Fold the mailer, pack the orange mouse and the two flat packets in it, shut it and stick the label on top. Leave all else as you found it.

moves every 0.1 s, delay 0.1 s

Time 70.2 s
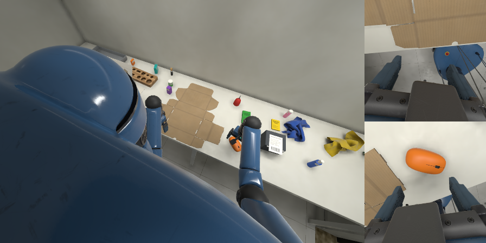C560 R582702329500600500575500434094e562639252 L467694352500600500575500434094e469652274

hold
B502504505
B508514518
B516528534
B522540547
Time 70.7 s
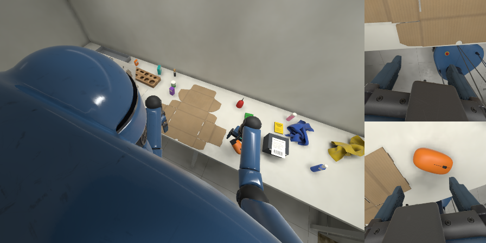C560 R582701331500600501575501434094e561639255 L466693354500600501575501434094e468652278

B525547556
B526549558
B524546555
B520537546
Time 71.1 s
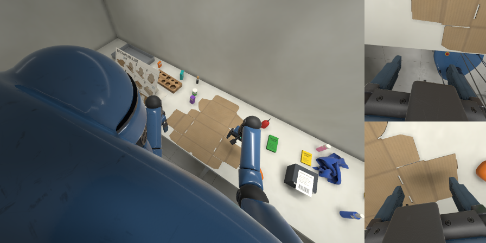C561 R582702328500600499575500434094e563639245 L467694351500600499575500434094e471652270

B513525533
B506511516
hold
hold
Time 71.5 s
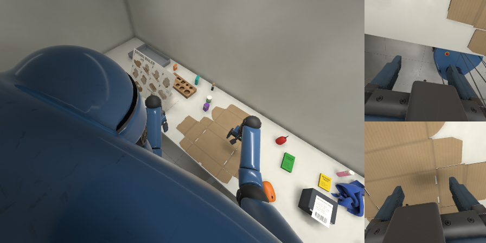C561 R583702328500600499575499434094e563639250 L467694352501600499575499434094e471652273

hold
hold
hold
hold
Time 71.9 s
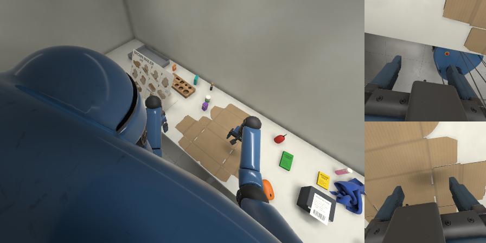C560 R582702329500600500575500434094e561639252 L466693353500600500575500434094e469652275

hold
hold
hold
R489514494504500497500 L518499488500511500488
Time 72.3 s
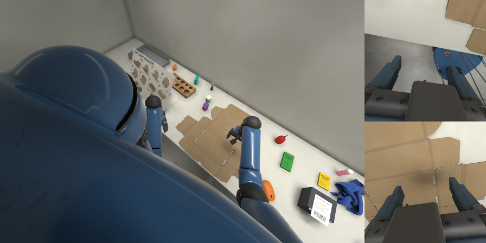C560 R582702329500600500575500434094e562639252 L467694353500600500575500434094e469652275

R478529490506500495500 L536500479500521500477
R483539492505500496500 L541500474500524500500
R493541497 L540501473500525500465
R499531498 L539503471500526499500
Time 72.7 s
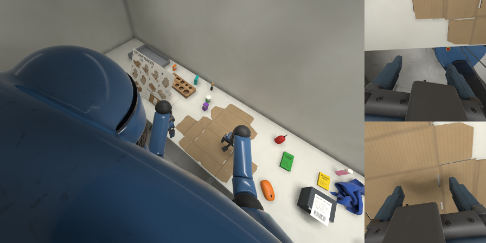C560 R576717326505600507575500434094e558643246 L484694342499600500548500412077e467651266

R501516500 L537505469500526499471
R500509501 L535507466500525500500
R499509500 L533508464500525500488
R500510500 L532509465499525499500
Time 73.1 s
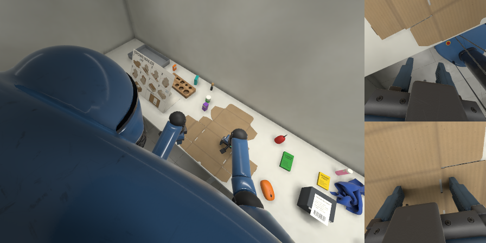C560 R576721327506600507575500434094e558642248 L499697328499600501511501401037e458649261

R500510499500500500500 L533509467499525499488
L534510467499525499500
L534510466499525499489
L533509465499525500500
